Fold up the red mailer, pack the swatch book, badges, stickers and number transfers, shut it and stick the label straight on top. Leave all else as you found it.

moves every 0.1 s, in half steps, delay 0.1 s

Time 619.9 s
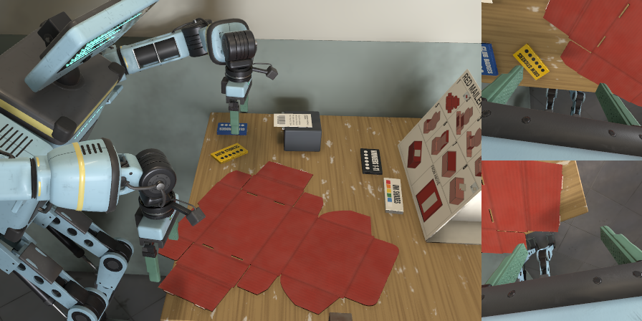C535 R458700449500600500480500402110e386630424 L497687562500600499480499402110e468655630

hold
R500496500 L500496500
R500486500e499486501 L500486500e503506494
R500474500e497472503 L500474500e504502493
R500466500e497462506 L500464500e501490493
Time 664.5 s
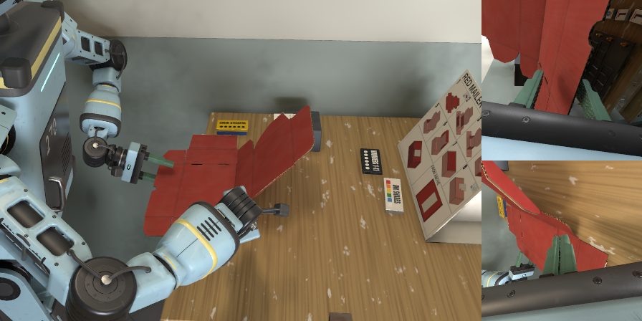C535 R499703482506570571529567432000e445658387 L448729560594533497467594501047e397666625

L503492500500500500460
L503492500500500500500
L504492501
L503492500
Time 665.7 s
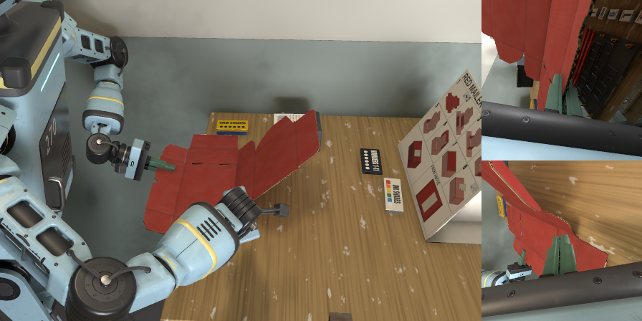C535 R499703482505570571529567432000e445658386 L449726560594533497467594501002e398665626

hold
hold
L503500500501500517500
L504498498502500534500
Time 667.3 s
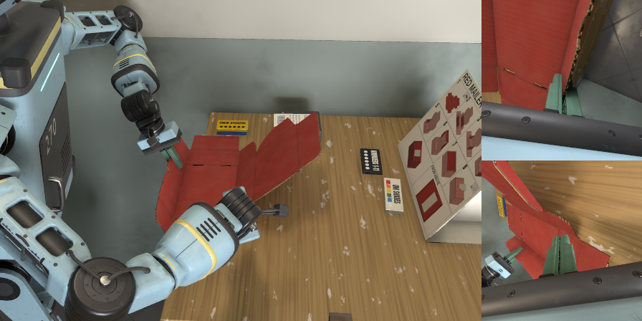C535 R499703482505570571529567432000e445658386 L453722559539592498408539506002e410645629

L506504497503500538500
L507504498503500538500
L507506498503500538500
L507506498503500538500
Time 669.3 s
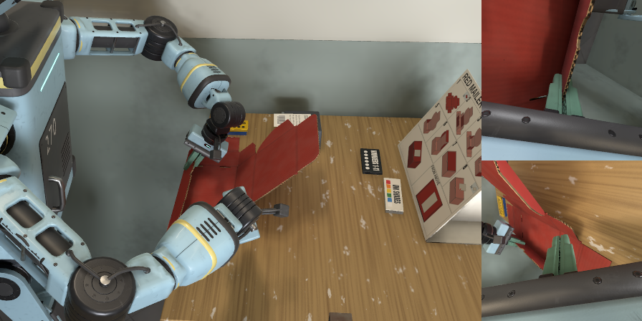C535 R499703482506570571529567432000e445658386 L459723557449586504415448506002e440644604

L490504505497500465500
L492504503498500466500
L492504503498500463500
L490504505498500463500
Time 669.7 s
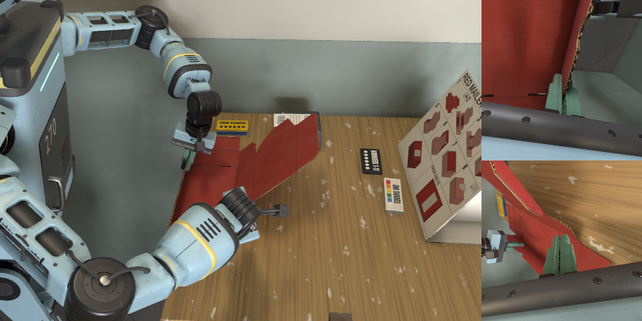C535 R499703482505570571529567432000e444658386 L458722557474597502404474508002e433640614

L490504505498500466500e468492533
L492506503498498469500e472494525
L493506502499498480500
hold
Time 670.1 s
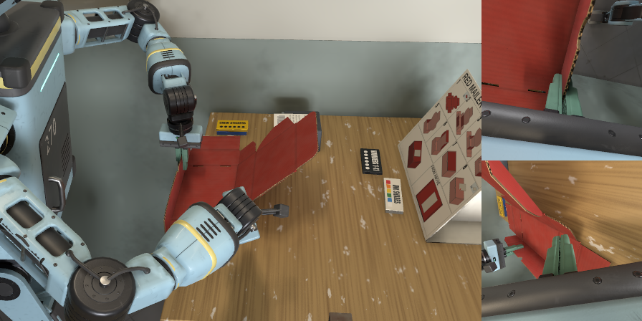C535 R499703482506570571529567432000e445658386 L456722558499600501400499508002e425638621

L499506501
hold
hold
R508524510499512510500
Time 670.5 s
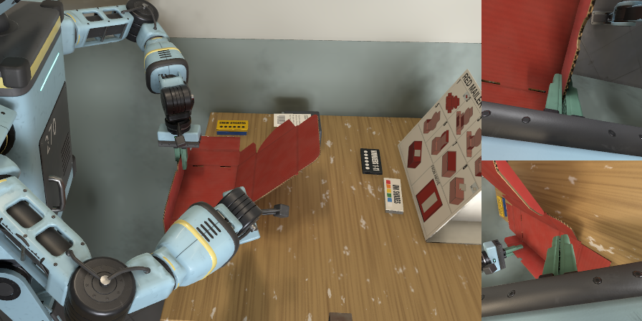C535 R499703482505570571529567432000e444658386 L456722558500600500400500508002e424638622

R518548519500522521500
R520558523501526525500
R521556524501526525500
R516564539500520521500e517524553
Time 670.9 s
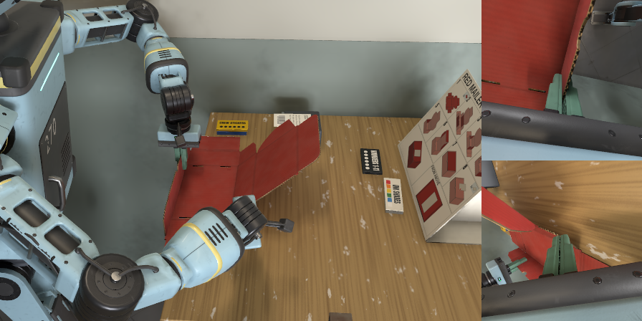C535 R503713486506571570507570429000e446661392 L456722558500600500400500508002e424638622

R505560554499514513500e517522556
R477520544
R446478524500504494500
R429480516498502485500
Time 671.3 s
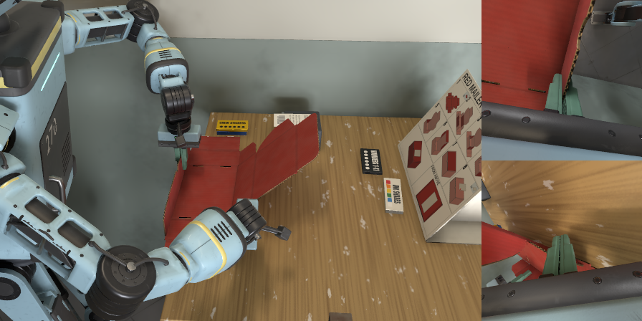C535 R501721495506571570495570429000e448666400 L456722558500600500400500508002e425638622

R425504521496500478500
R436504531487500475500
R450500541479502476500
R470490548472504477500
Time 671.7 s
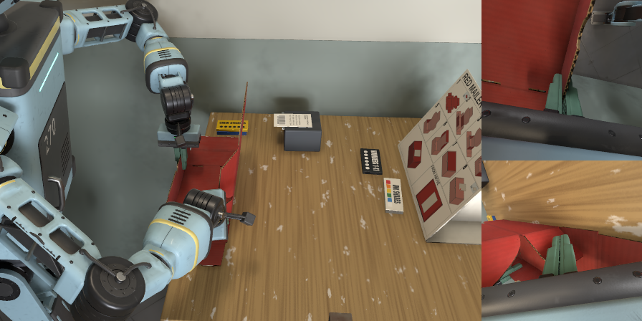C535 R486719500519574565506565424000e445665394 L456722558500600500400500508002e424638622

R482490546468508482500
R494492546468510482500
R501496544467512483500
R508500542467512486500
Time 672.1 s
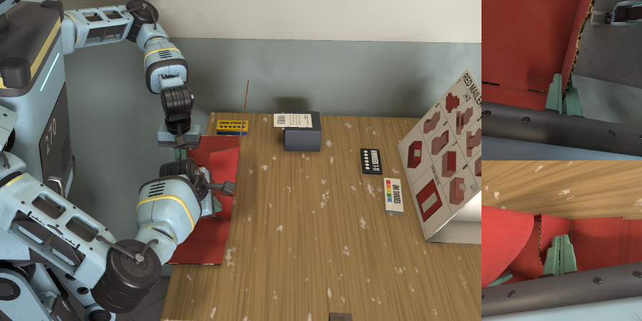C535 R483717509534582545509545411000e449668407 L456722558500600500400500507002e424638622

R515504543468512487500
R529512548468512490500
R539518546471512496500e518482605
R527512530483506498500
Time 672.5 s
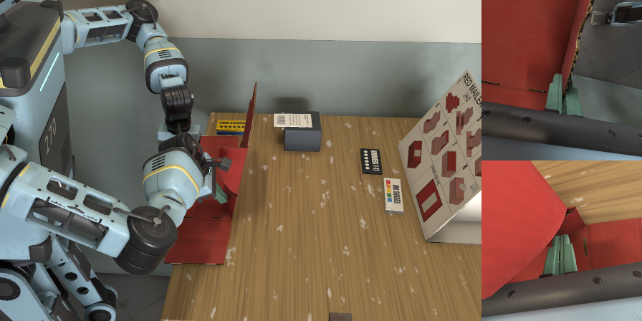C535 R487719519544587522503523403000e454667427 L456722558500600500400500506002e424638622

R510504509493502499500
hold
hold
hold
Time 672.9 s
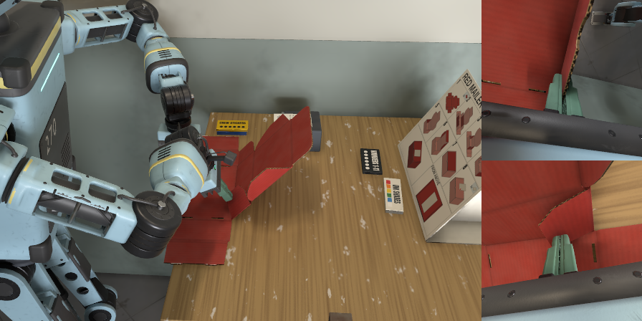C535 R489720521545588517501518402000e456666436 L456722558500600500400500507002e424638622

hold
R464490481501500511500
R429480460501500520500
R417474452500500524500
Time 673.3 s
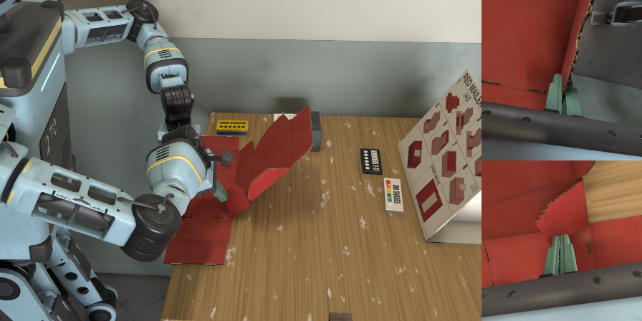C535 R484718518540590517500518402000e456666434 L456722558500600500400500507002e425638622

R418472450500500527500e498498452
R421468450497502530500e501492455
R424466447495502533500
R424464447496500534500
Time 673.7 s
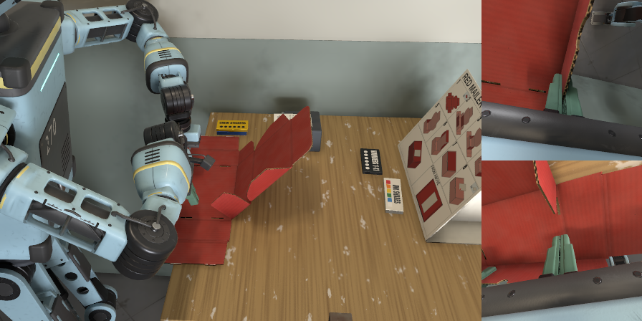C535 R466712507521596516496517402000e455666423 L456722558500600500400500507002e424638622

R423470451496500531500
R418492466495502523500
R418518483496500513500
R444552493e478528494
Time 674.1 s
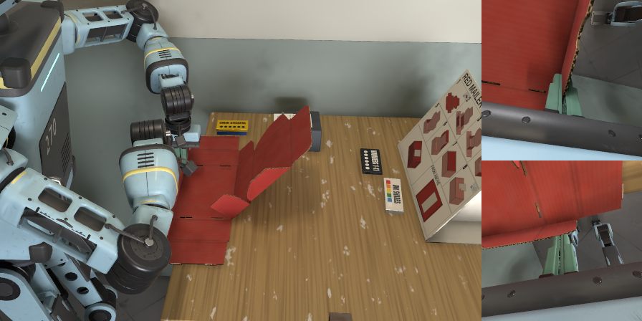C535 R449708499503599514492514401000e453667416 L456722558500600500400500507002e424638622

R483574498e480526490
R532554497e491508489
R568520497e507488493
R581500512
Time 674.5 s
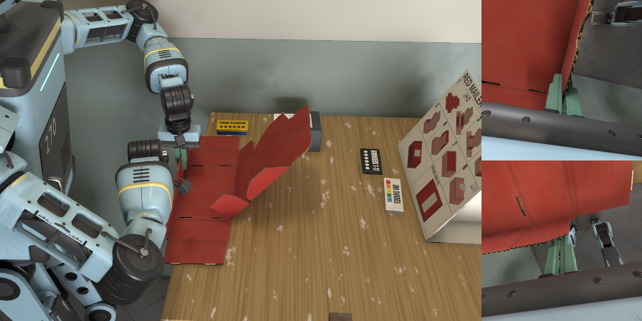C535 R449719498501599513493513401000e449672414 L456722558500600500400500507002e424638622

R578500530
R565498551
R547498567
R521498578
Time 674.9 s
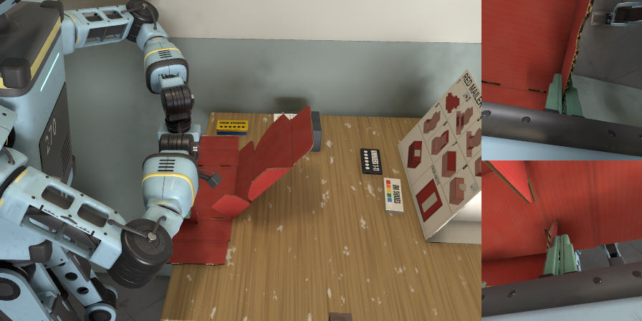C535 R464719506501599513493513401000e453669421 L456722558500600500400500506002e425638622

R496500582
R470500575e498500568
R453500560e494502554
R468500536
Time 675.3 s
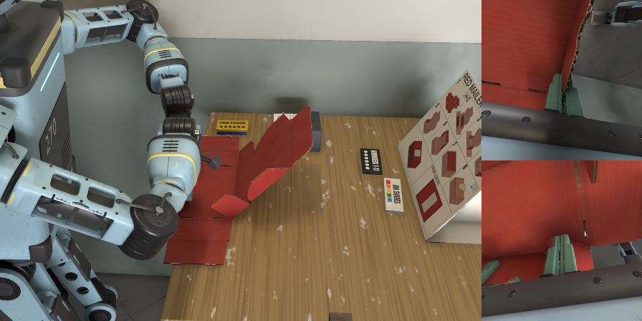C535 R461719522501599513493513401000e454668437 L456722558500600500400500507002e425638622

R493498507
R528488475
R554474452
R557458441
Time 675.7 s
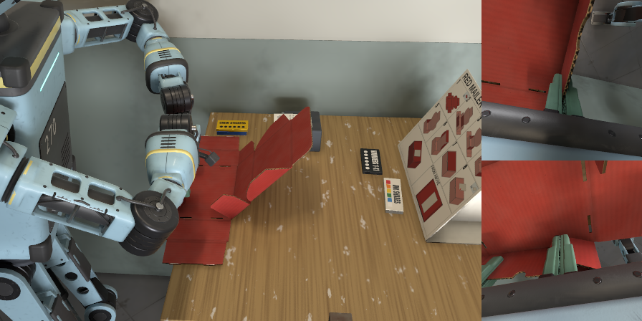C535 R463717522501599513492513401000e454668439 L456722558500600500400500507002e424638622

R544450437
R527454435508500494500
R509464433515498487500
R493478437519498482500
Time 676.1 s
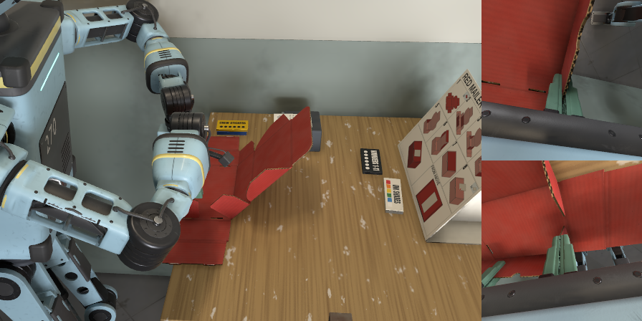C535 R471707508505598517493518402000e456664425 L456722558500600500400500507002e425638622

R480488444522498479500e471506401
R475492447523496478500
R473494446523496478500
R470506441522496479500
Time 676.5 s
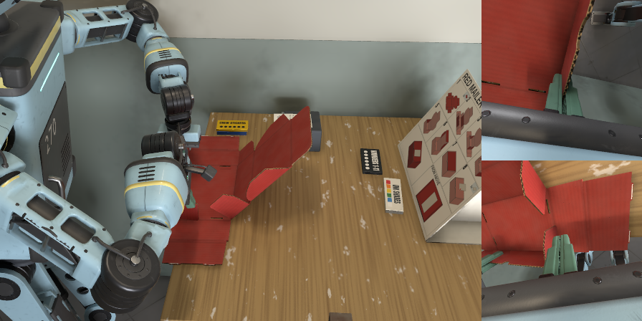C535 R467704495520592534500534406000e450665403 L456722558500600500400500507002e424638622

R464520435517496481500
R460532431515494481500
R460538431513494482500
R461540430512496484500
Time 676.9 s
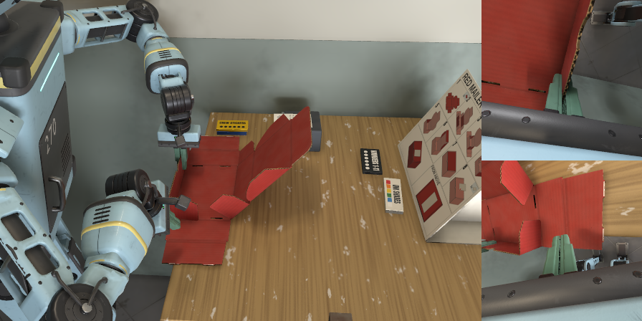C535 R459709480532583546510546412000e434666381 L456722558500600501400500507002e425638622

R464538435512496484500
R477524460
R491508489503498497500
R501500501
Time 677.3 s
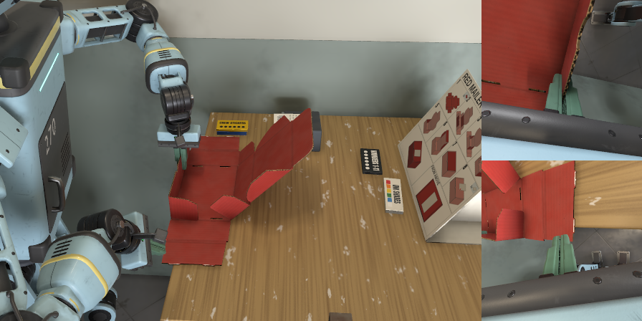C535 R452715469538576552516550415000e417663366 L456722558500600501400500507002e425638622

hold
hold
hold
Re513490501
Re524480500
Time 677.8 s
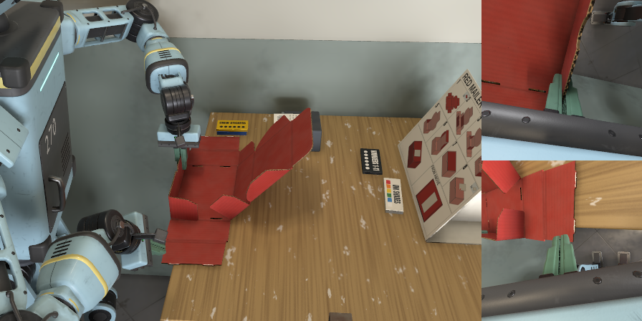C535 R452715469538576553516551415000e416662366 L456722558500600501400500507002e425638622

Re527476500
Re526474502
Re524474503
Re526474504
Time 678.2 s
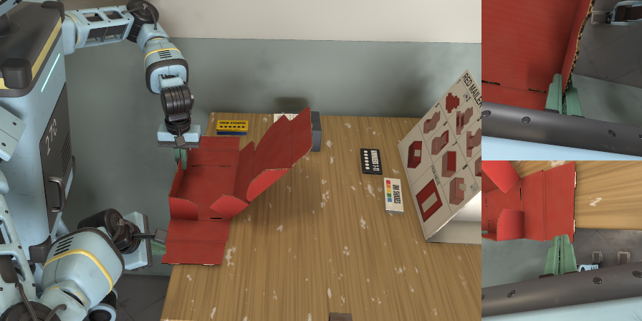C535 R452715469538576553516551415000e422657366 L456722558500600501400500507002e425638622

Re527474506
Re527474506
Re526474507
Re523476507
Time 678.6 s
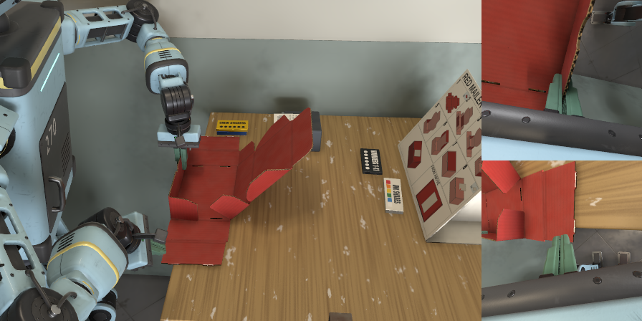C535 R452715469538576553516551415000e427652366 L456722558500600501400500507002e425638622

hold
hold
hold
hold
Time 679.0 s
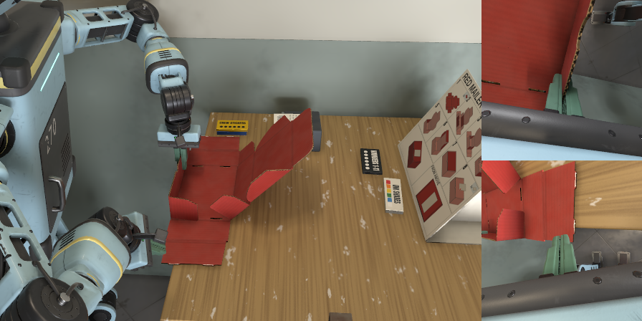C535 R452715469538576553516551415000e430649367 L456722558500600501400500507002e425638622

R499534486501498499500
R497566473504498496500e471518487
R496582478504498496500
R500580494503498497500
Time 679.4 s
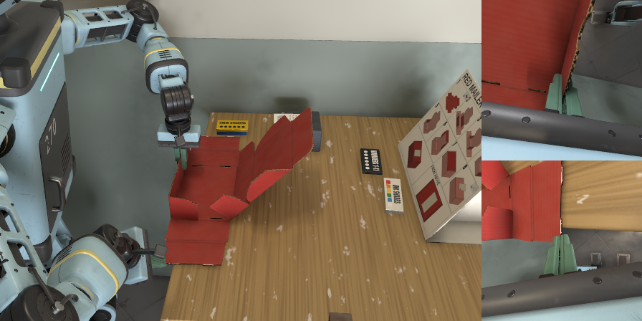C535 R452725466539574554518552416000e427651366 L456722558500600501400500507002e425638622

R504560528506496497500
R508534553508496500500
R506502544514494505500
R502474521520490510500
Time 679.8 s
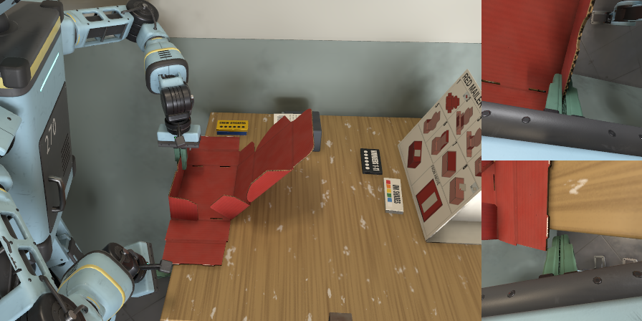C535 R453736473538571560521556420000e427660371 L456722558500600501400500507002e425638622

R506452508523490513500
R512444508525492514500e512452484
R531454507520492513500e527452494
R553466505516494512500e534456507
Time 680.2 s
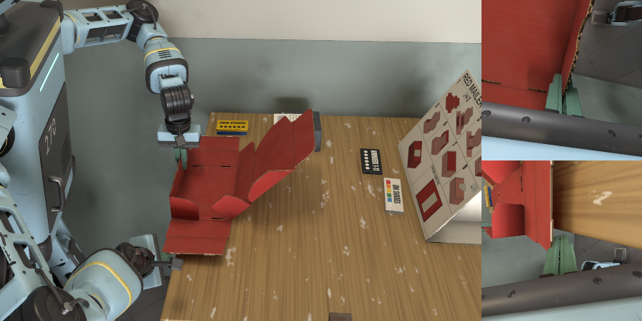C535 R455725475527562573520571432000e429654369 L456722558500600501400500507002e425638622

R565472505513496509500
R566472508512496508500
R552470514512496508500
R539462525513498506530
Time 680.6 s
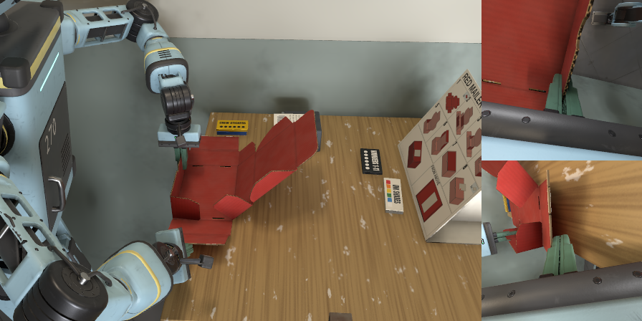C535 R468719476520556580517579441000e437645371 L456722558500600501400500506002e425638622

R525454538509498508500
R514450550503500508540
R509458562495502506540
R508470569487502505528
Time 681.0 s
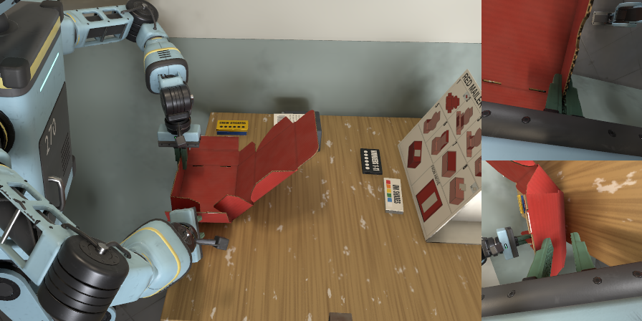C535 R473709485516553583512583445035e445638377 L456722558501600501400501506002e425638622

R506478573483502504500
R507484576480504501500e558462585
R508494577479506497500
R508504575477506490500
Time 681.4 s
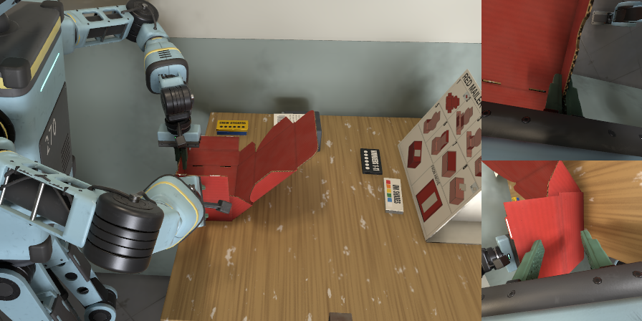C535 R474704501517564575510575434056e457630392 L456722558500600501400500507002e425638622

R507512558472506486500
R506518541471508484500
R504522528468510485500e520480588
R502524518470510489500
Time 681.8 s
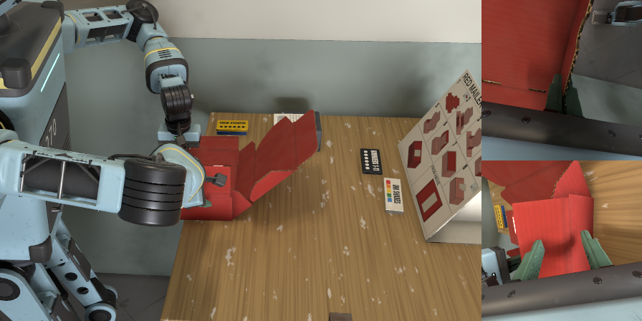C535 R476708513528576559512558420056e464627412 L456722558500600501400500506002e424638622

R502516510481506494500
hold
R501506499497500500500
hold
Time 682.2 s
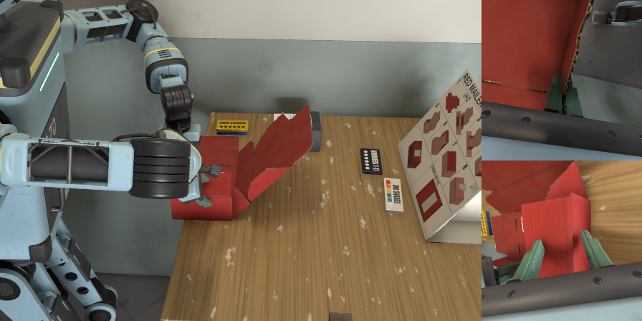C535 R476710514533580549511548413056e466624423 L456722558500600501400500506002e424638622

hold
L499506499499502501540
L499498499500502500540
L501456501500502500540
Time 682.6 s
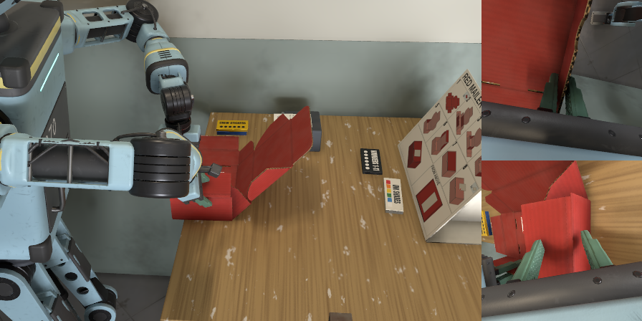C535 R476710514533581549511548413056e466624423 L456722558500600501400500507019e425638622

L507414501500500500533
L525406496500500497500
L549416488498500496500
L574430484500500494500e530464479
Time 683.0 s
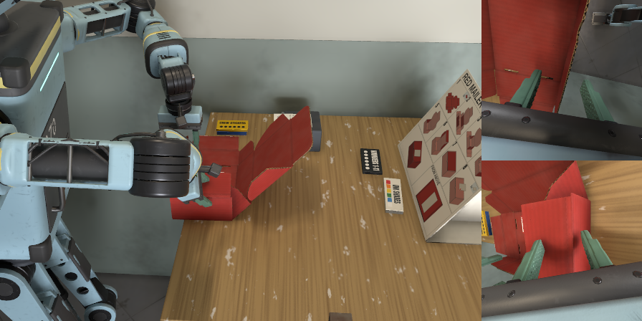C535 R476710514534581549511548413056e466624423 L459705557502600500400502507059e424632624

L587442482501500493500e540468468
L593448481500498492500e539474466
L593448481500498492500
L594446480500498492500
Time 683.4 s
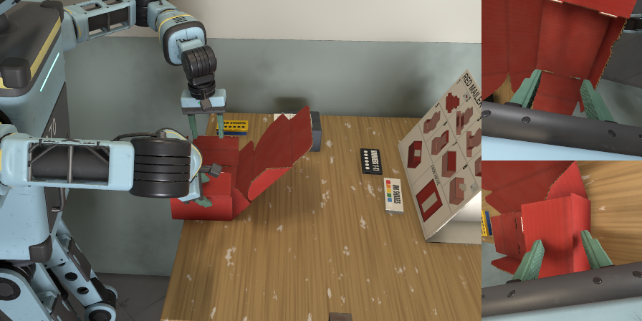C535 R476710514533581549511548413056e466624423 L479692553507600500400507506059e431625618

L592448478500498492500
L591448480500500492500
L594448480498500490500
L594448480498498490500e534474447
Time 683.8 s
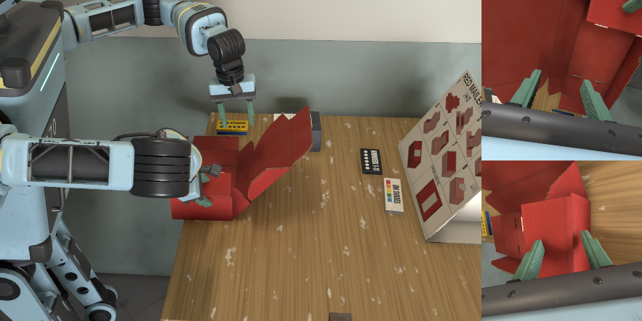C535 R476710514533581549511548413056e466624423 L499680548513599500401513506059e440621608

L593450481500498492500
L595458481501500493500
L597472480500500494500
L586490483500498497500
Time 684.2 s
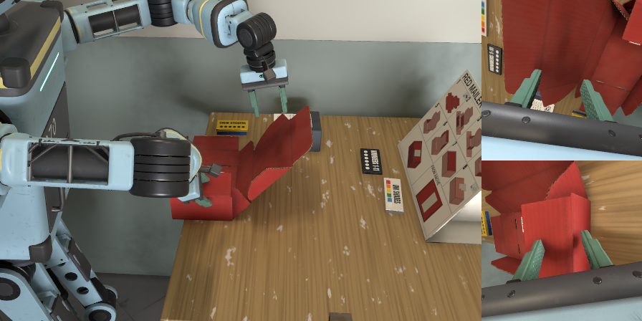C535 R476710514533581549511548413056e466624423 L520669544518598499402518505059e448616594

L573506488501500501500
L563516490500500503500
L548544492
L528578496
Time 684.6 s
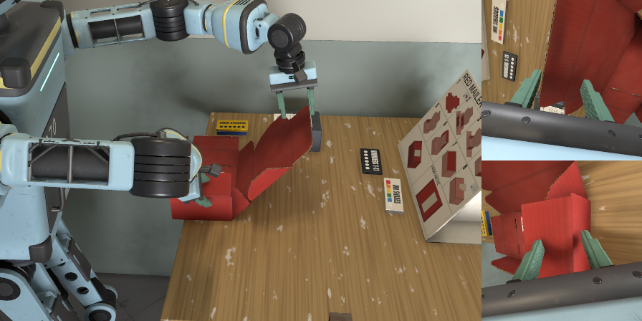C535 R476710514533581549511548413056e466624423 L535671541517599499402517504059e455618575

L499562501e500524508
L469514504501500496500
L452480505501500493500
L442472504500500494500
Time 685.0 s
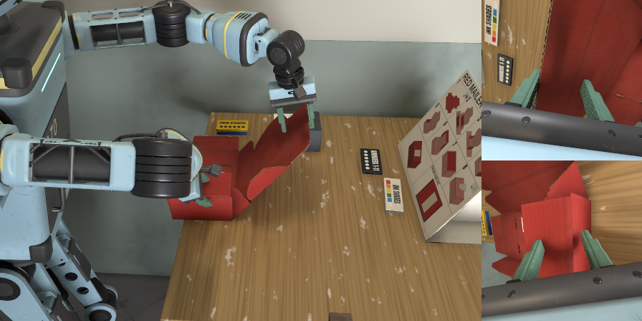C535 R476710515533581549512548413056e466624423 L533679541519598499402519504060e455622576

L438470503498500493500
L435470503500500492500
L435470503500500492500
L434474502500500492500e469478555
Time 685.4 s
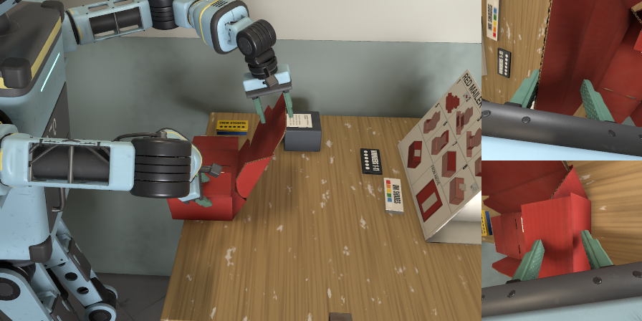C535 R476710515533581549511548413057e466624423 L519672541526597499404526504060e449618593

L432478503500500492500e467478551
L429482503498500493500
L429484503500500494500
L429488503500500497500
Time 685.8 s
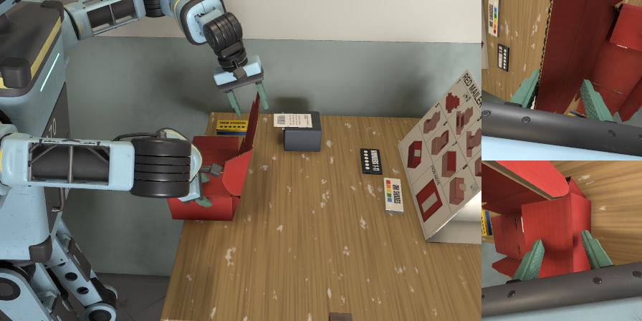C535 R476710515533581549511548413056e466624423 L504667542533595499406533504060e441614605

L429492503
L428496502500500500500
L434498502e477492525
L462500500e485492513
